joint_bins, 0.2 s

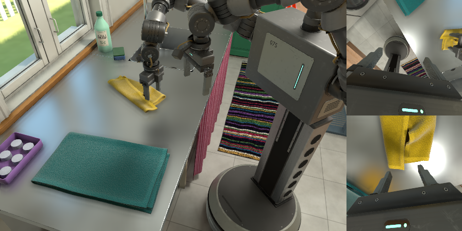R joints 112 44 -119 109 -72 10 35, 497 -332 82, 0 0 -100, -88 -48 0, 70. L joints 149 -14 -131 90 -27 56 -154, 453 -59 299, 0 0 -100, 0 -100 0, 110. Torso joints 753. Camera 862 563 821, -34 -66 -67, -89 46 1

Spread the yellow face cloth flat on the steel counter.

126 127 128 128 129 126 128 163 128 128 128 128 128 128 128 255 128
